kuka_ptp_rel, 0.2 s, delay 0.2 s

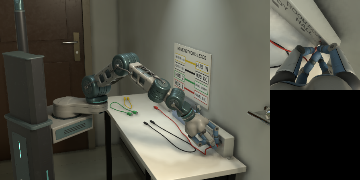R joints 60 36 50 71 -32 28 50, 250 -737 51, 43 -44 -79, -57 -81 14, 10, tips 0 -14 159, 22 0 157, 0 15 160, 12 0 137. Torso joints 538. Base. Camera -942 -1349 666, 72 63 -28, 66 -75 0

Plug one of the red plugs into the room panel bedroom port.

PTP_REL {A1 -0.12, A2 -0.02, A3 -0.23, A4 0.06, A5 0.04, A6 0.11, A7 0.17}
GRIP(0.0)
